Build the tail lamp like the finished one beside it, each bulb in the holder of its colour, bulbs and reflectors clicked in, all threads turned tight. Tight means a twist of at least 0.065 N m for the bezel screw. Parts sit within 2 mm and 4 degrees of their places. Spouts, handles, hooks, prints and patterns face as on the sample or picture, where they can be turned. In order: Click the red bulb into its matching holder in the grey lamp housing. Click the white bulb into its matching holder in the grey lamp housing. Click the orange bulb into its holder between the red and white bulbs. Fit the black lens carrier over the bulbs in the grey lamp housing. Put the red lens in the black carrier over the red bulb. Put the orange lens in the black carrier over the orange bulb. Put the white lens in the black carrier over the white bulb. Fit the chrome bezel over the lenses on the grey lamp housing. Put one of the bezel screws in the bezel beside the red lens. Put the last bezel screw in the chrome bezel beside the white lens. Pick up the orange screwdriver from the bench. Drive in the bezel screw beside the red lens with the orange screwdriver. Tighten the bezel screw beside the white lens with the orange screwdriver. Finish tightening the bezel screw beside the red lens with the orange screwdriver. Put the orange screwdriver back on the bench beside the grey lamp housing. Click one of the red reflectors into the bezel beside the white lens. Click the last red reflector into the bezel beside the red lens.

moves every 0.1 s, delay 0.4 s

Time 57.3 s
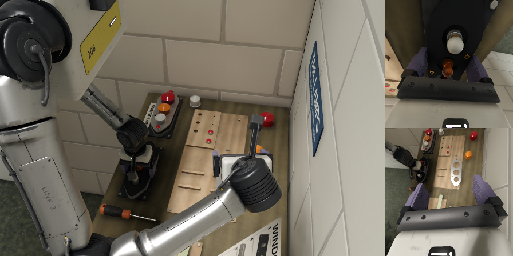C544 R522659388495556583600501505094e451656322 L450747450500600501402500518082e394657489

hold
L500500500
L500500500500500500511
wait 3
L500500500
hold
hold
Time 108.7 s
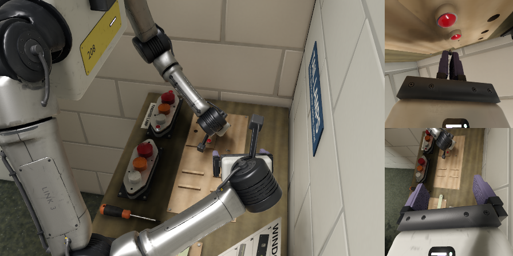C544 R522659388495556583600501505094e451656322 L517741500516572568426463556007e462667520

L473499479490510514500
L472499478490510514500
L472498478490511513500
L473498479490512512500
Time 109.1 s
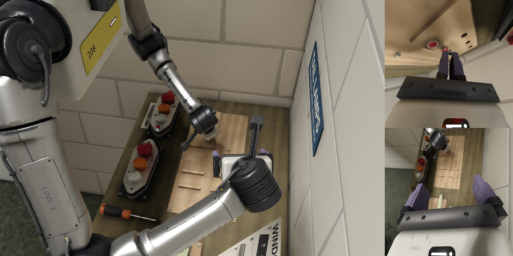C544 R522659388495556583600501505094e451656322 L506740492507582557443457570007e458667523

L473498479489512511500
L473498479489511511500
L473498479489511511500
L473498478489512511500
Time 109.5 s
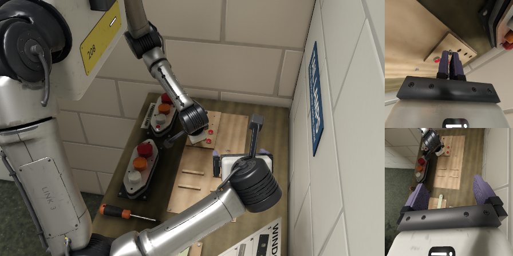C544 R522659388495556583600501505094e451656322 L495739483499590544463459583007e455666525

L472498479488513510500
L472498478487513509500
L473498479487512508500
L474497479487512508500
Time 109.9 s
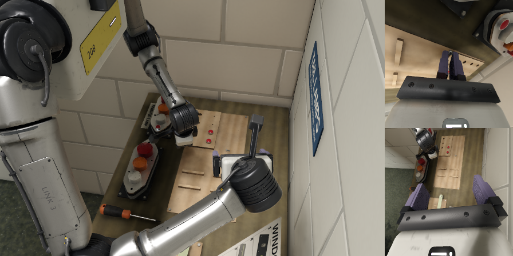C544 R522659388495556583600501505094e451656322 L484739474491595530484468593007e452665526

L474497480487512507500e492499501
L476499482488511506500
L483506487492507504500
L494512494497503502500
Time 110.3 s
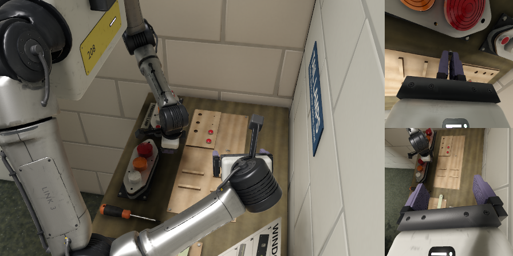C544 R522659388495556583600501505094e451656322 L473738465483597515504485599007e450665528

L499510498
hold
hold
hold
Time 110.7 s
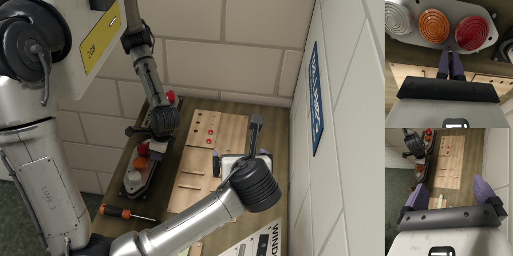C544 R522659388495556583600501505094e451656322 L465739458477597504518500598007e447665528

hold
L500501500
L500503500499501500500
L500505500
L500505500
L499505500
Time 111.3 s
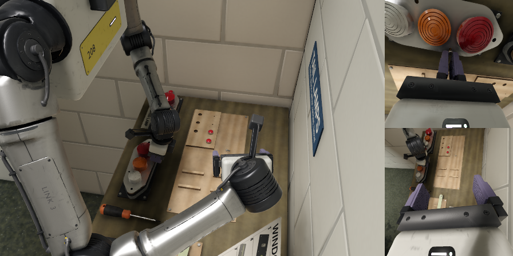C544 R522659388495556583600501505094e451656322 L464740458477597505518500598007e448665527

L500505500
L500504500
hold
hold
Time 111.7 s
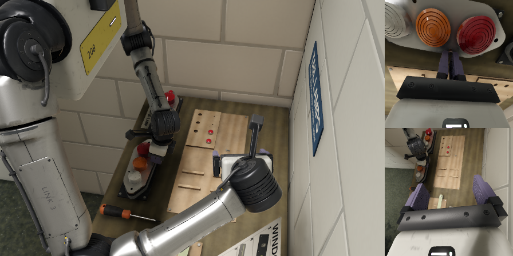C544 R522659388495556583600501505094e451656322 L464742458477597504519501598007e448665526

hold
L500500501501500500512
hold
L500500500
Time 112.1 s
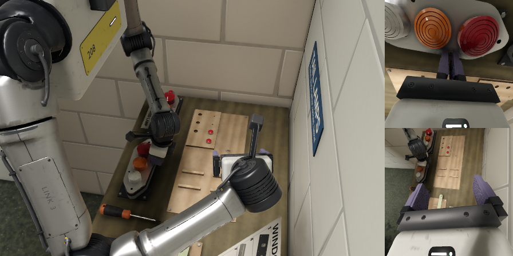C544 R522659388495556583600501505094e451656322 L464744458477597504519501598007e448666526

hold
hold
hold
L500494500
L500483500
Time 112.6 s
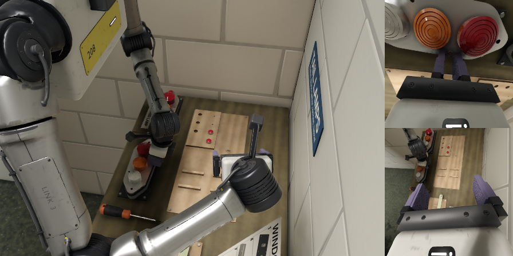C544 R522659388495556583600501505094e451656322 L464744458477597505519500598019e448666526

L502478501500496500500
L507482503502490499500
L510490504504485498500
L512497504504482498500e491501498
L512501504504480498500
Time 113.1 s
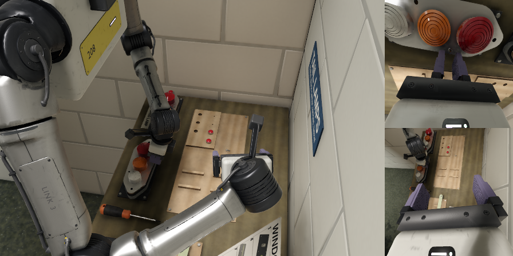C544 R522659388495556583600501505094e451656322 L464739458477597505518500598019e448665527

L513502504504480498500
L513502504504480497500
L513502504504480497500
L512502504504480498500
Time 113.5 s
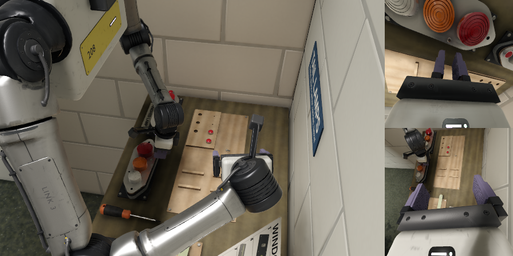C544 R522659388495556583600501505094e451656322 L468736460478597504497495600019e446664528

L513502504503481498500
L513502504503481498500
L513502505504480498500e491503492
L513502504504480498500
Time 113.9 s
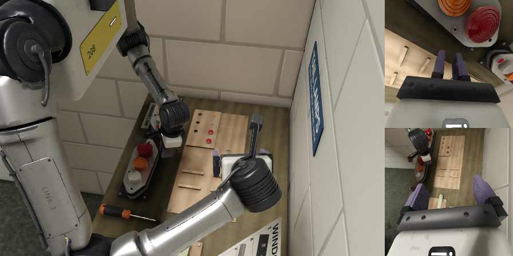C544 R522659388495556583600501505094e451656322 L474737462480598504468490594019e443665526

L512502504503480498500
L513502504503480498500
L513502505503480498500
L513502504503480497500
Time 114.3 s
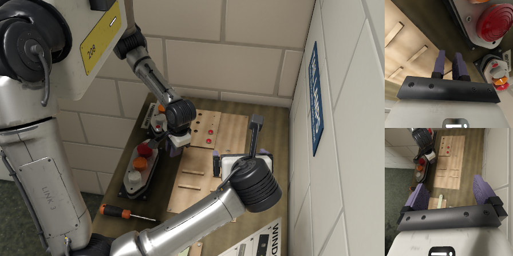C544 R522659388495556583600501505094e451656322 L479737463482598503443487581019e441666524

L512501505503480497500
L512501504503480498500
L513502504503481498500e495504487
L514502504503481498500e495504486
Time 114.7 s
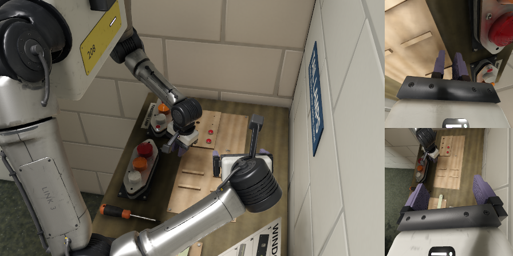C544 R522659388495556583600501505094e451656322 L484738465484599503422486561019e438667520

L512502504502480498500
L513502504502480498500
L513502505502480498500
L513502504502480498500
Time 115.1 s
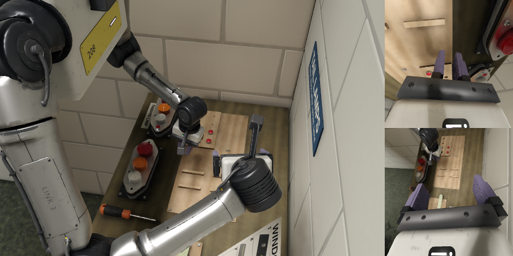C544 R522659388495556583600501505094e451656322 L490739467486599503408486536019e436669516

L513501504502480498500
L513501504502480498500
L513502504502480498500
L512502504502480498500
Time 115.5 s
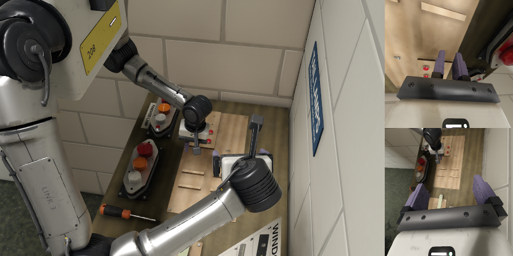C544 R522659388495556583600501505094e451656322 L495740469488599502401488508019e435670511

L513502504502480498500
L513502504502480499500
L513502505502480499500e501503482
L512501504501480498500
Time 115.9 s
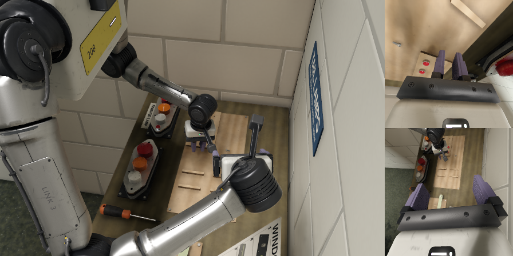C544 R522659388495556583600501505094e451656322 L500740470490600501403491479019e435671506

L512502504501480498500
L513502505502480498500
L514502504502480498500
L513501504501480498500
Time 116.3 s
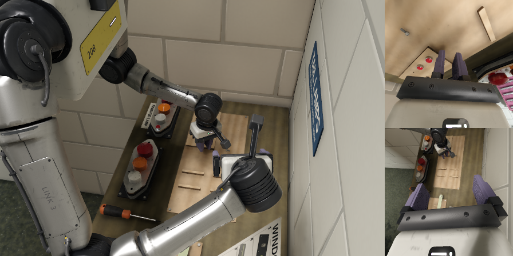C544 R522659388495556583600501505094e451656322 L505741472492600502413494452019e435672500

L512502504501480499500
L513501505501480499500
L513502504500480498500
L513502504500480498500
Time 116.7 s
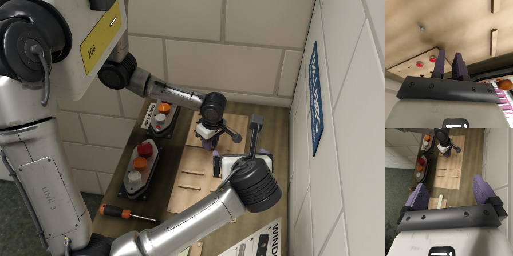C544 R522659388495556583600501505094e451656322 L510742474494600501430497429019e437673494

L512502504501480498500
L512501504501480499500
L512501504500481499500
L510504503500485499500
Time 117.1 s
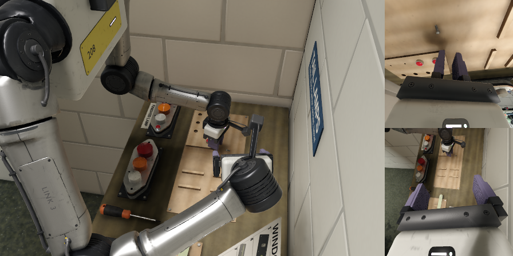C544 R522659388495556583600501505094e451656322 L516743476496600500456499410019e440674487

L506508502500490499500
L503509501500495499500
hold
hold
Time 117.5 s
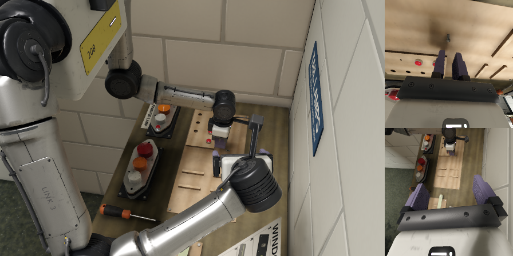C544 R522659388495556583600501505094e451656322 L521744478498600500481500402019e444674482

hold
hold
hold
L500502500500498500500
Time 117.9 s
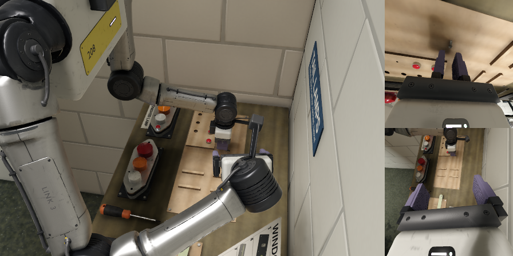C544 R522659388495556583600501505094e451656322 L522746478499600500485500401019e445674481

L499504499500495500500
L499509498500495501500
L500512499500497501500
L501512500
L500508500
L500504500
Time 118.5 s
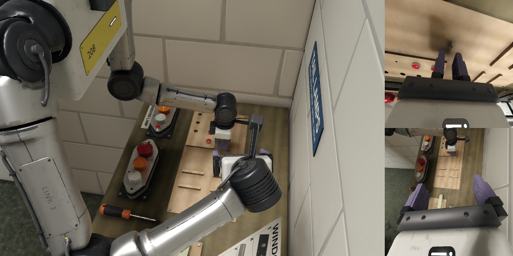C544 R522659388495556583600501505094e451656322 L522747478499600500488500401019e445674481

L500501500
hold
hold
L499500500500500500481
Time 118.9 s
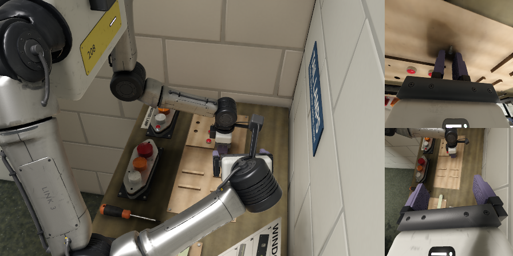C544 R522659388495556583600501505094e451656322 L522751478498600500491500400019e447674480

hold
L500500500
hold
hold
hold
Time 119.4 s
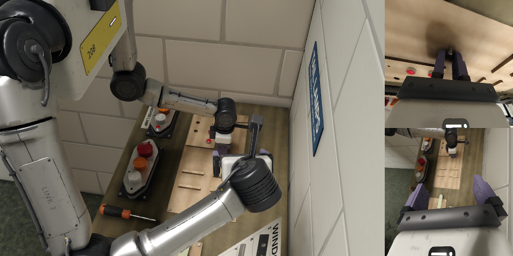C544 R522659388495556583600501505094e451656322 L521752478498600500491500400019e447674480

hold
hold
L500499500
L500491500
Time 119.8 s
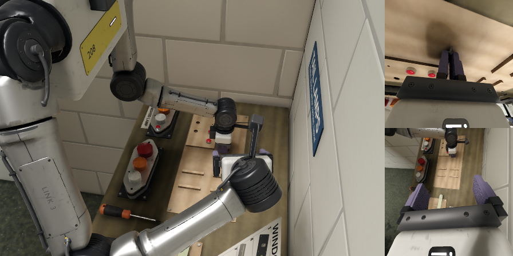C544 R522659388495556583600501505094e451656322 L521752478498600500491500400007e447674480

L499482500500500499500
L496477498500505498500
L492479496500510496500
L488486495499514494500
L485493495499517492500
L484497495500519492500
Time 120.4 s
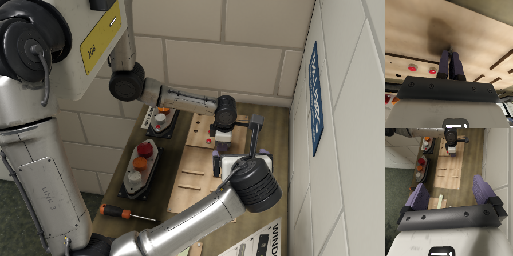C544 R522659388495556583600501505094e451656322 L521748478498600500491500400007e445674480

L485497494500519492500
L486497493500518492500
L485497494501518491500
L484497494502519491500e477493514
